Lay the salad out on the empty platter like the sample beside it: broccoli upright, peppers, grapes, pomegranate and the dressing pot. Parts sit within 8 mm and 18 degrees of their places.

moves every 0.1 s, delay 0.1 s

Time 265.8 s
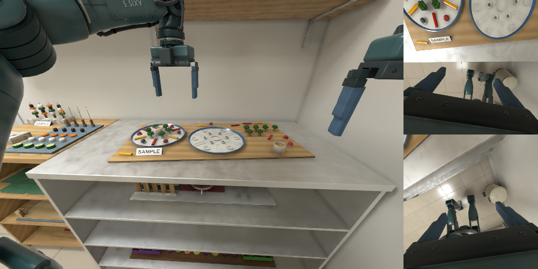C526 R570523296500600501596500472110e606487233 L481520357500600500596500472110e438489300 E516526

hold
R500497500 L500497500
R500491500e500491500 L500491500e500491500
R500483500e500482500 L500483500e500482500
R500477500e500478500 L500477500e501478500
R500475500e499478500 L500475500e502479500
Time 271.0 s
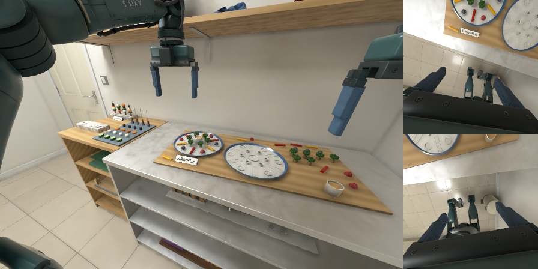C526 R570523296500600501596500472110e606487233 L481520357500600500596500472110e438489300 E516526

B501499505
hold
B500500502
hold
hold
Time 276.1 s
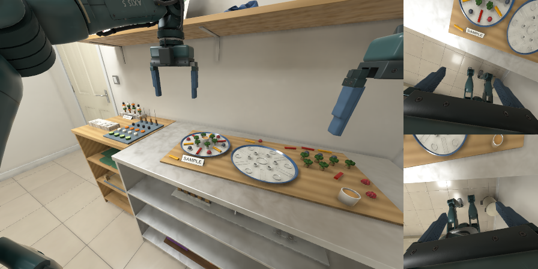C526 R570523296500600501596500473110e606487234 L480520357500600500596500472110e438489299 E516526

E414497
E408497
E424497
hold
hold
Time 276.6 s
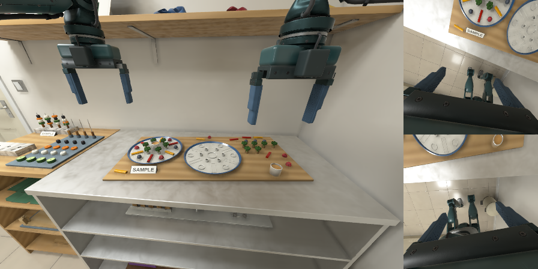C525 R538523317500600501599500512110e596488273 L432520339500600500599500511110e415489270 E493525

hold
hold
hold
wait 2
B501500503
B507498514
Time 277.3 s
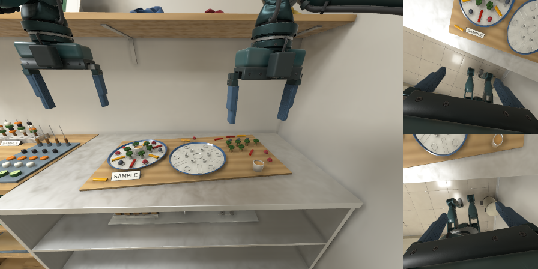C525 R531523320500600501598500519110e592488280 L424520333500600500598500519110e412489263 E489525

B515497531
B522496548
B527495558
B529494562
B528494559
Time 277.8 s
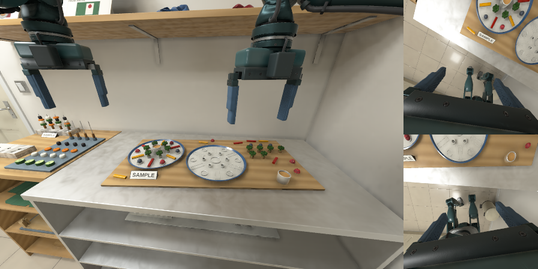C525 R531523320500600501598500519110e593488276 L424520333500600500598500519110e413489264 E489525

B524495550
B517497536
B508499518
B501499509
B500495515
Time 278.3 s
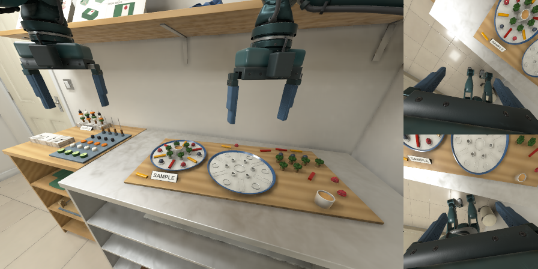C525 R531523319500600501598500519110e592488280 L424520333500600500598500519110e412489263 E489525

B502491531
B505487546
B506484558
B507481566
B507480570
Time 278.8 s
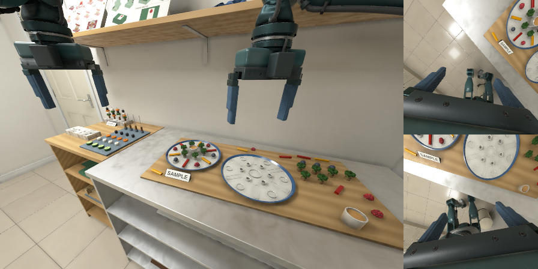C525 R531523320500600501598500519110e593488277 L424520333500600500598500519110e412489265 E489525

B507480571
B507481568
B507482562
B506485553
B504488542
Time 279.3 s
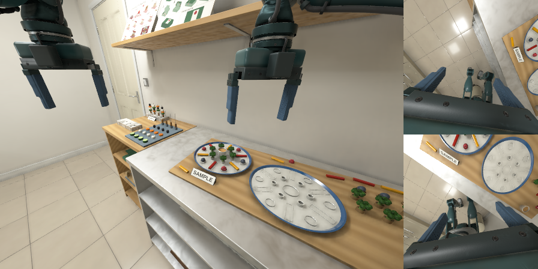C525 R531523320500600501598500519110e592488278 L424520333500600500598500519110e412489264 E489525

B502492528
B501497513
hold
hold
hold
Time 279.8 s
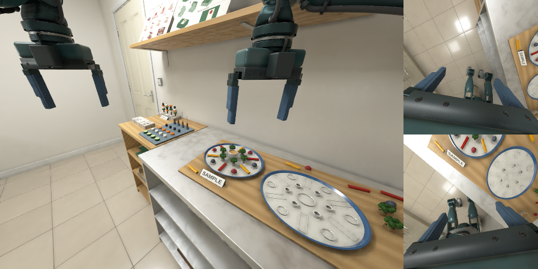C525 R531523320500600501598500519110e592488280 L424520333500600500598500519110e412489263 E489525

hold
E495501
E474504
E442508
E409513
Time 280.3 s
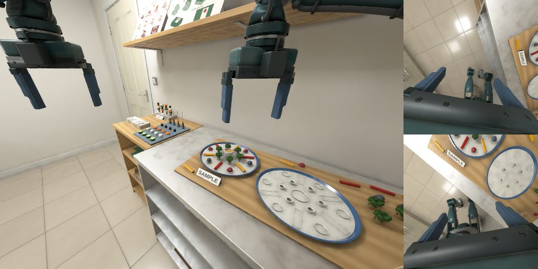C526 R526523321500600501597500525110e589487285 L418520329500600500597500524110e410489258 E486525

E386516
E380517
E391515
E418512
hold
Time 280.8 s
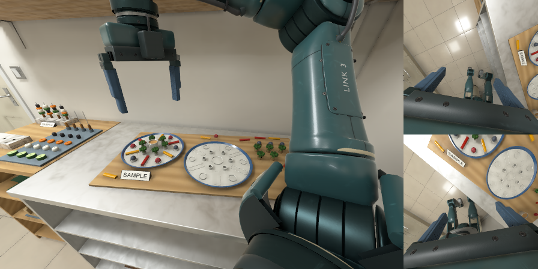C530 R470521319499600501568500574110e543486324 L376518267500600500568500573110e408487203 E453530

hold
hold
hold
hold
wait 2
Re499503503
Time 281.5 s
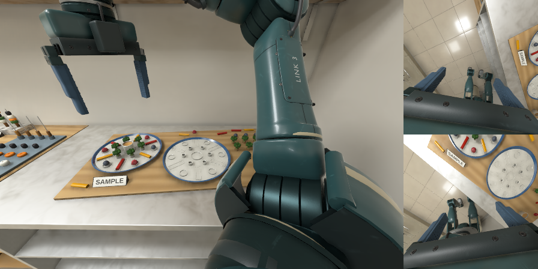C531 R460521315499600500559500581110e531485328 L372517252500600500559500581110e411487193 E446531

Re495509510
Re492514515
Re491516516
Re490517515
R500500499e489517514
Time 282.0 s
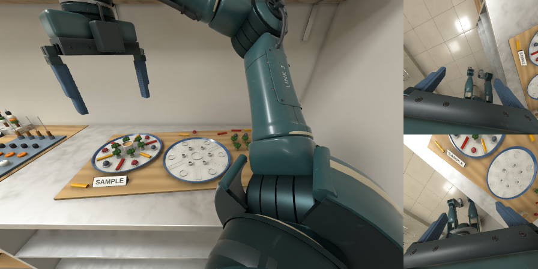C531 R460521315499600501559500581110e528490333 L372517252500600500559500581110e411487193 E446531

Re488517513
Re488517512
Re490513509
hold
hold
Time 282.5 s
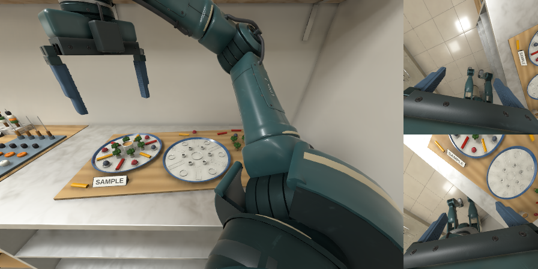C531 R460521315499600501559500581110e523499340 L372518252500600500559500581110e412487193 E446531

hold
B501501496
B502502484
B503503469
B505505455
B507507444
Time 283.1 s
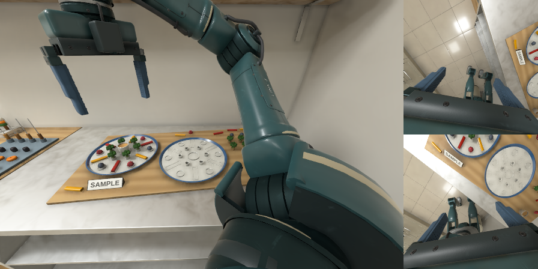C531 R460521315499600501559500581110e522499340 L372518252500600500559500581110e412487193 E446531

B508508435
B508507431
B508507430
B508507432
B507507438
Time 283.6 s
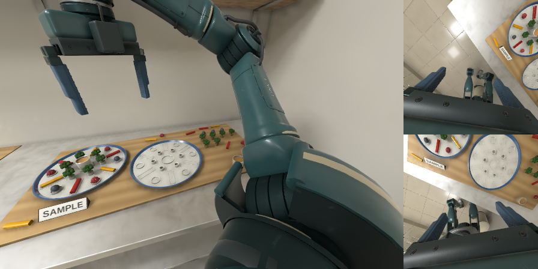C531 R460521315499600500559500581110e522499340 L372518252500600500559500581110e411487193 E446531

B506506448
B505505461
B503503475
hold
hold
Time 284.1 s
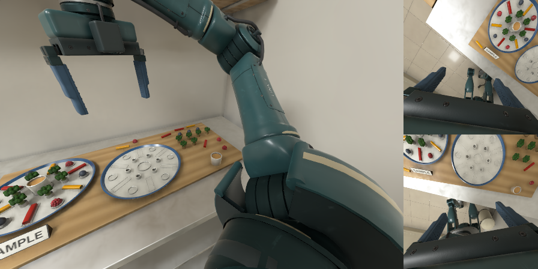C531 R460521315499600500559500581110e522499340 L372518252500600500559500581110e412487193 E446531

hold
hold
hold
hold
E502500
E519499
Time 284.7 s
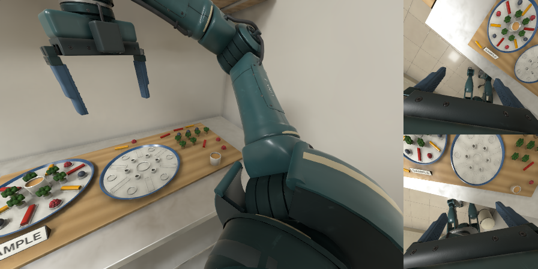C531 R460521315499600501559500581110e522499340 L372518252500600500559500581110e411487193 E446531

E546499
E571498
E579498
E564498
hold
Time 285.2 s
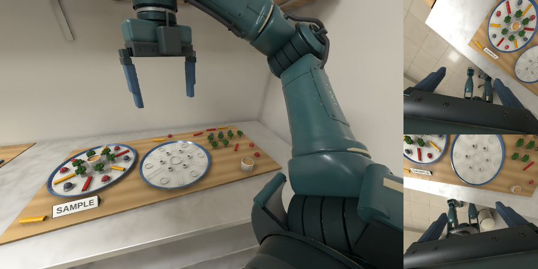C531 R487521323499600501579500561110e553500330 L385518288500600500579500561110e405487220 E463531

hold
hold
hold
hold
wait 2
R504505506500501500460e506500498
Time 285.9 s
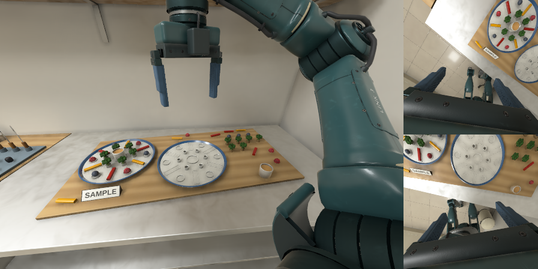C531 R495521324499600501585500553110e562500325 L391518298500600500585500553110e405487228 E468531

R509511513500502500460e514500496
R516519522500506500460e521502495
R522526530500511500460e525510498
R525531534500514500460e525518502
R526532536500515500460
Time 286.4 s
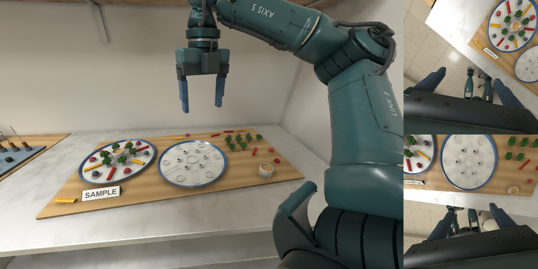C531 R503531336499600501590500543079e571502323 L391518298500600500585500553110e405487228 E468531

R526532537500515499500
R526532536500515499500
R526532536501514500500
R526533536501512500500
R526533535500512500500e512515500
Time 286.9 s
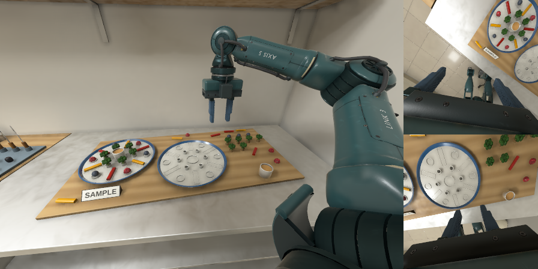C531 R517548356500600501599500516044e581514325 L391518298500600500585500553110e405487228 E468531

R526534535500513500500
R525534535501514500500
R524536534501516499500
R521535530500518499500
R518534526500518500500
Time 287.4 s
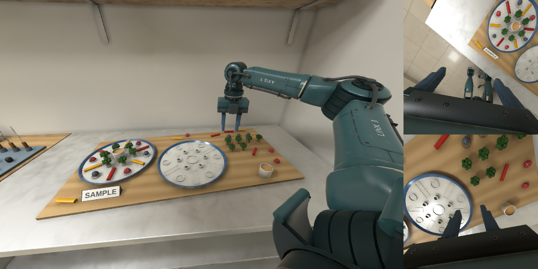C531 R531568375500600500599500489044e586523326 L391518298500600500585500553110e405487228 E468531

R516533521501515500500
R514531518501510500500
R509523513501505500500
R506515508500502500500
R503508504
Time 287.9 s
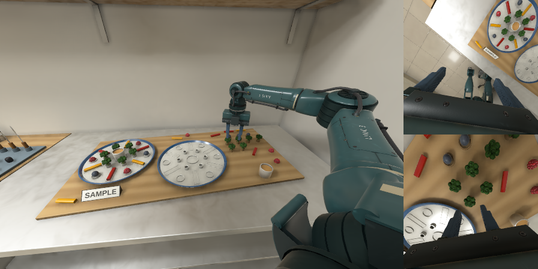C531 R538583385500600500595500469044e586529328 L391518298500600500585500553110e405487228 E468531

hold
hold
hold
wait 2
R498507500
R497516500
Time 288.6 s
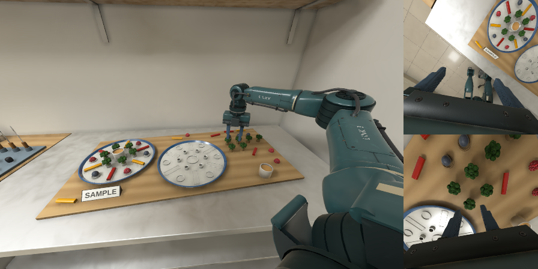C531 R538585386500600500595500469044e586529328 L391518298500600500585500553110e405487228 E468531

R498523500
R499526500
R500521500501500500500
R501513500
hold
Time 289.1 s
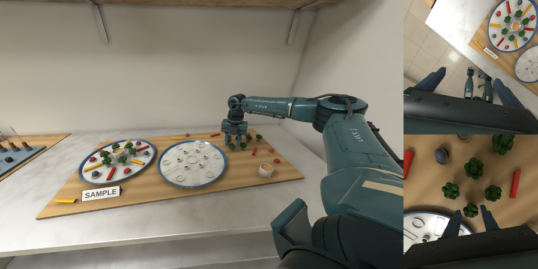C531 R537596386500600500595500469044e585533329 L391518298500600500585500553110e405487228 E468531

R500501500
hold
hold
R500500500500500500497
R500500500500500500496
hold
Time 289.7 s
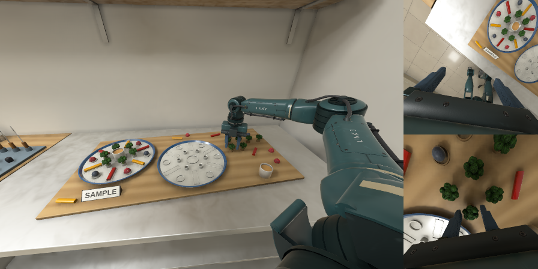C531 R537597386500600501595500469040e586533329 L391518298500600500585500553110e405487228 E468531

R500500500500500500497
hold
R500500500500500500497
hold
R500500500500500500497
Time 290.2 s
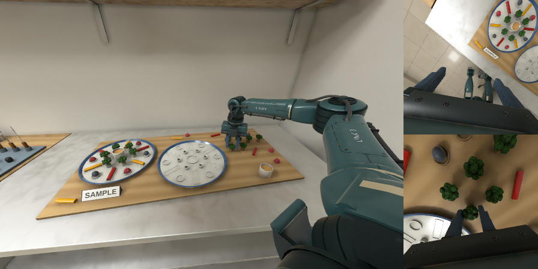C531 R537597386500600501595500469034e586533329 L391518298500600500585500553110e405487228 E468531

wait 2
R500495500
R500487500
R498479499
R496473498
R486474492e495489501
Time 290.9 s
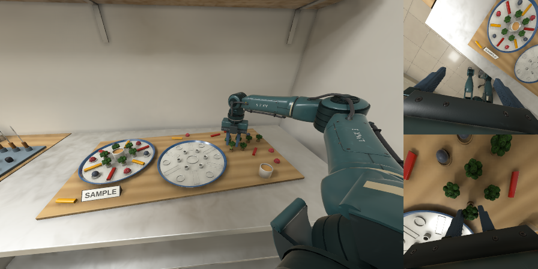C531 R537592385500600501595500469034e586532329 L391518298500600500585500553110e405487228 E468531

R471482483e492489502
R460491476e487490505
R456497473e483491507
R454500471e480492508
R453501471e477492508
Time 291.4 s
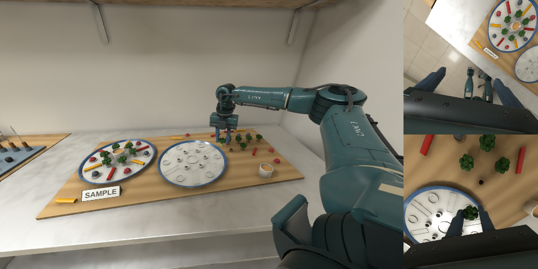C531 R521584376501600501595500469034e581526330 L391518298500600500585500553110e405487228 E468531

R453501471
R454502471
R456504473499500501500
R459507475
R468508480e474496505
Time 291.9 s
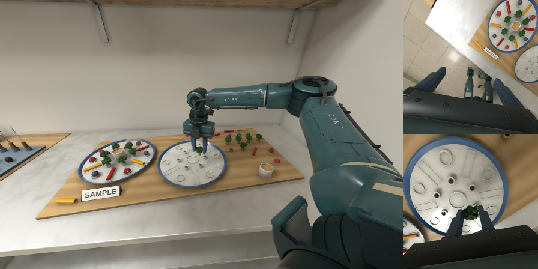C531 R496584360500600501595500469034e566523335 L391518298500600500585500553110e405487229 E468531

R479507487
R488505493
R496503497500500500500
R499500500
hold
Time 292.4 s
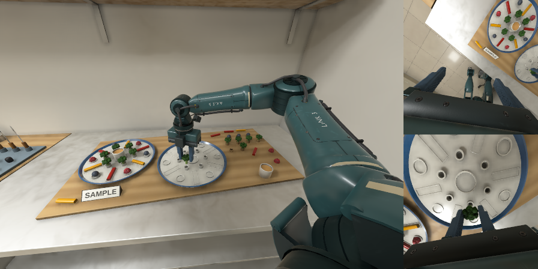C531 R485588353500600500595500468034e557522336 L391518298500600500585500553110e405487228 E468531

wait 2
R500504500
R499510500
R499514500
R500515500
R500512500
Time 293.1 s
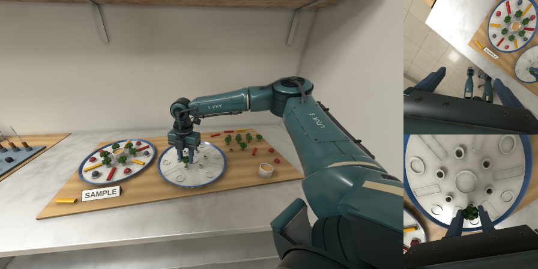C531 R485591353500600500595500468034e556523337 L391518298500600500585500553110e405487228 E468531

R500508500
hold
hold
hold
R500500500500500500510
hold
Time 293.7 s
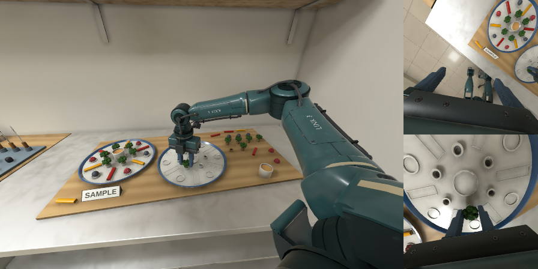C531 R485595353500600500595500468034e556525337 L391518298500600500585500553110e405487228 E468531

hold
hold
R500495500
R500487500
R504478504500503500500
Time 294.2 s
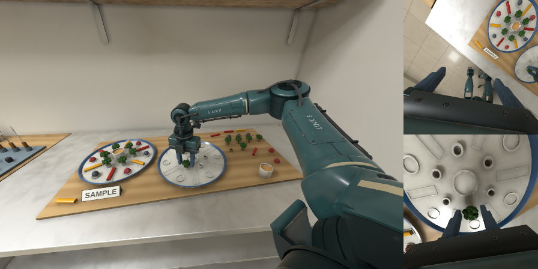C531 R485594353500600500595500468044e556525337 L391518298500600500585500553110e405487228 E468531

R511471511500508500500
R522474520500513500500
R532485529500516500500e522496494
R538495536500518500500e521500495
R540499538500519500500
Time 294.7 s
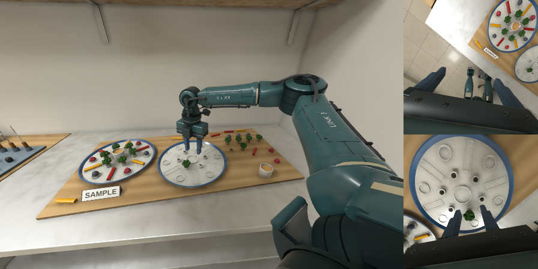C531 R494583362500600500588500452044e564521335 L391518298500600500585500553110e405487228 E468531

R542500538500520499500
R542501538500520499500
R541501538501519500500
R542501538501517499500
R540502536500516499500e501503500
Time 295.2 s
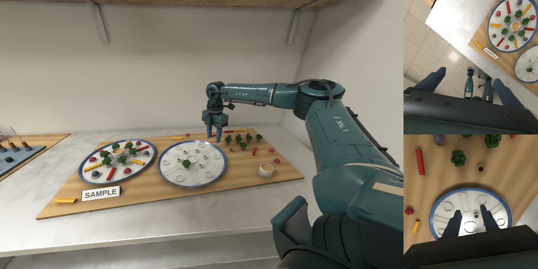C531 R516582383499600500564500424044e573525333 L391518298500600500585500553110e405487228 E468531

R536504534500515500500e497504502
R528504528501511500500e495504503
R519505519501506499500
R511504510
hold
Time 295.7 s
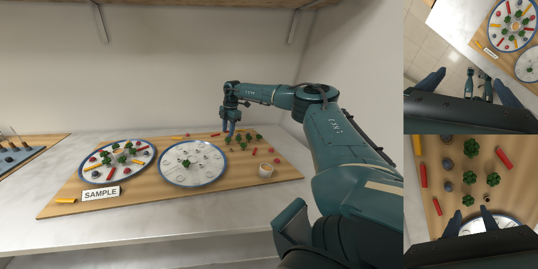C531 R534584399500600500545500411044e571527334 L391518298500600500585500553110e405487228 E468531

hold
hold
hold
hold
R499508501
R499516502
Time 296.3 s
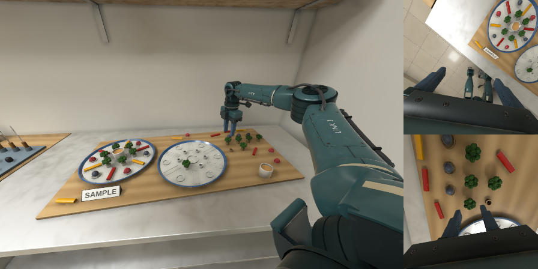C531 R535585400500600500545500411044e571527334 L391518298500600500585500553110e405487228 E468531

R500523502
R500525501
R500520500
R500513500
R500506500
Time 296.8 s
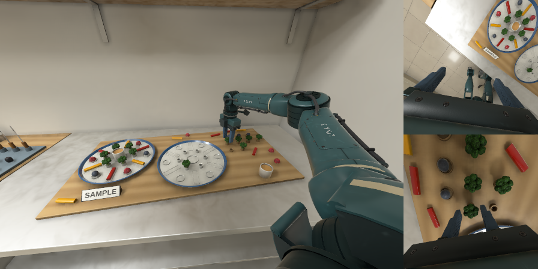C531 R534596400500600500545500411044e570532336 L391518298500600500585500553110e405487228 E468531

hold
hold
R500500500500500501497
R500500500500500501496
R500500500500500500500
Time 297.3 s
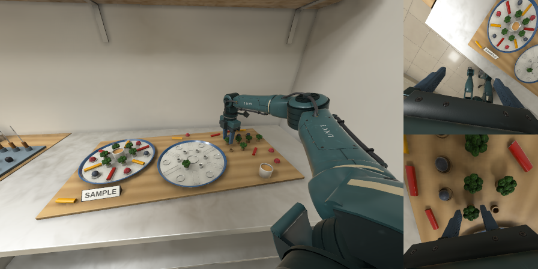C531 R535597401500600500545500411040e571533336 L391518298500600500585500553110e405487228 E468531

R500500500500500500497
hold
R500500500500500500497
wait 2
R500498500
R500492500
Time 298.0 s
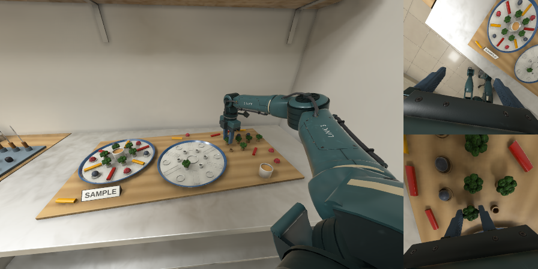C531 R534597401500600500545500411036e571533336 L391518298500600500585500553110e405487228 E468531

R499483500
R498471499
R494463496
R482468489
R470479482e494485499
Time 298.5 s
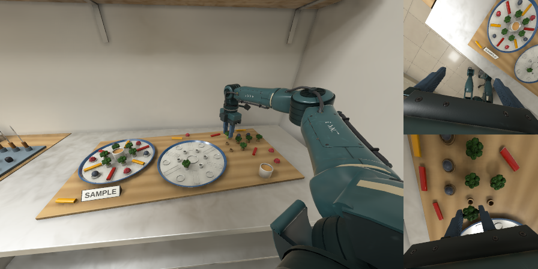C531 R533586400499600500545500411036e571528335 L391518298500600500585500553110e405487228 E468531

R461490478
R456497474
R454500473
R454500473
R454500473
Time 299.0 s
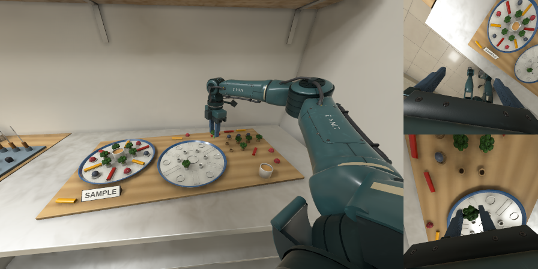C531 R512580387500600500545500411036e566523335 L391518298500600500585500553110e405487228 E468531

R454500473e476491502
R455501473
R455501473
R458503475
R464505479
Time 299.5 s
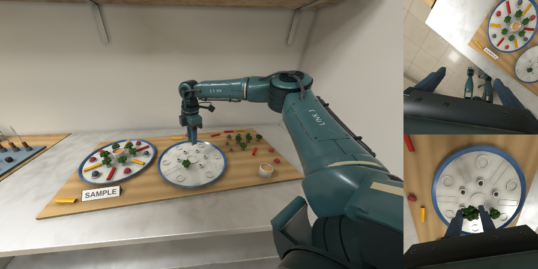C531 R487580372500600500545500411036e553520336 L391518298500600500585500553110e405487228 E468531

R474505485
R484504491
R493502496
hold
hold
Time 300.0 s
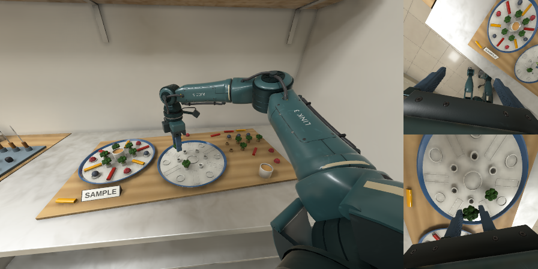C531 R475582365500600500545500411036e544520336 L391518298500600500585500553110e405487228 E468531

hold
R500500500
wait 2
R500508499
R501517499
R501525499
R500527499
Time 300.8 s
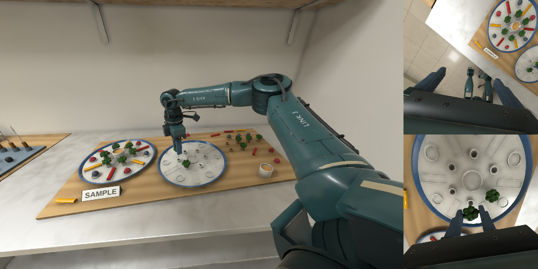C531 R475587364500600500545500411036e544521337 L391518298500600500585500553110e405487228 E468531

R500521500
R500513500e497503501
R500506500
hold
hold
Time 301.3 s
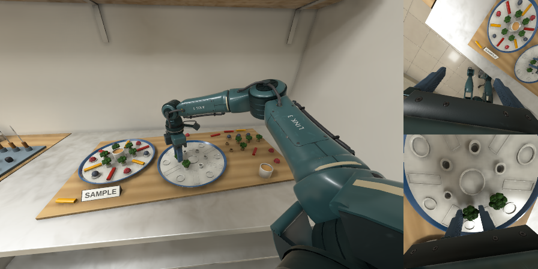C531 R475595364500600500545500411036e543525338 L391518298500600500585500553110e405487228 E468531

R500500500500500500508
hold
hold
hold
R500498500
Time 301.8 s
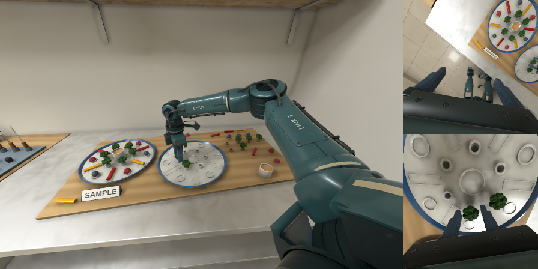C531 R475595364500600500545500411044e543525338 L391518298500600500585500553110e405487228 E468531

R500491500
R502482501
R510474503500503500500
R520471506500506500500
R536479511500508500500
